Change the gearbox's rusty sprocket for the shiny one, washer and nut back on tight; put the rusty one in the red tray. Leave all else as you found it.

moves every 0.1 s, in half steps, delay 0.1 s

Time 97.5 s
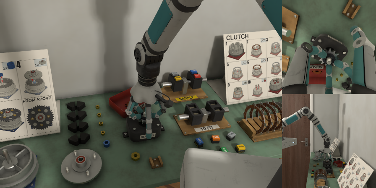C537 R508645407500600500402500517030t500477633i589471645m513518633r487518633l411471645e539503351

Rt500499500m501501500r499501500
Rt500498500m501502500r499502500
Rt500498500i502499499m502502500r498502500l499500499
Rt500495500i511496494m504505500r497505500l488496493
R501496498t500494500i516495491m504506500r496505500l487496492
R501492498l487496492
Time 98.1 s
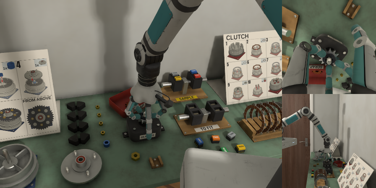C537 R508645407500600500402500517038t500472633i594469642m516522633r484522633l405469642e539503351

R501486498t500498500i512496491l488496492
R503474497i509497492l491497493
R503466497i508498494l492498494
R502470496l495499496
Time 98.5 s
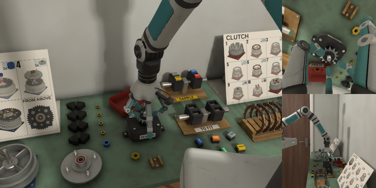C537 R508641407500600500402500517046t500469633i609464632m518525633r482525633l391465633e540501350

R501478498i503499498l497499497
R501478498
R503476499
R503482497l497499497
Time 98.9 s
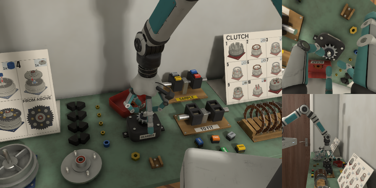C537 R508636407500600500402500517046t500469633i613463629m518525633r482525633l390464631e541498347

Rl496499496
R501498498
Rl497499497
hold
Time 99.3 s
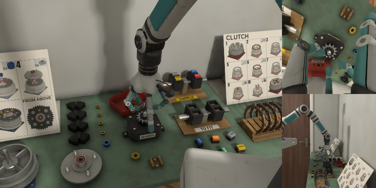C537 R508635407500600500402500517046t500469633i612464630m518525633r482525633l389464631e542497347

hold
Rt500498502i499500501m501501502r499502502l498499498
Rt500485510i493502506m509511510r491512510l505501504
Rt500466516i484505512m521529516r479530516l515505511
Rt500451512i477508514m530541511r470542511l522507514
Rt500457504i479507511m527537503r473537503l519506510
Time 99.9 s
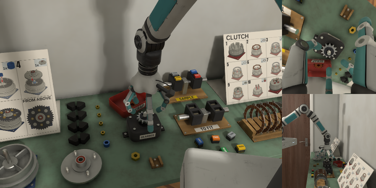C537 R508635407500600500402500517090t500447646i603466638m531543647r469543647l399467639e542497347

Rt500472498
hold
Rm502503499r498503499l500500499
hold
